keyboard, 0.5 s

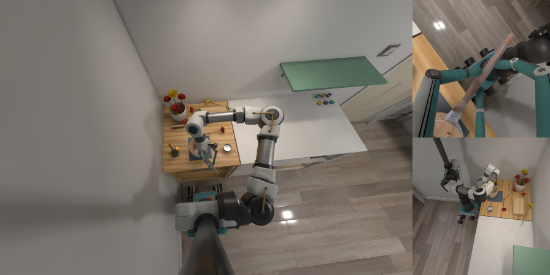R 36 835 203, 33 82 -47, -83 2 -55, 35, tips 0 -4 198, 26 16 199, -34 16 200. Base. Camera 1852, 0 91 42, 100 0 0

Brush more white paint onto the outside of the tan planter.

> f40 s1 i3 j2 z2
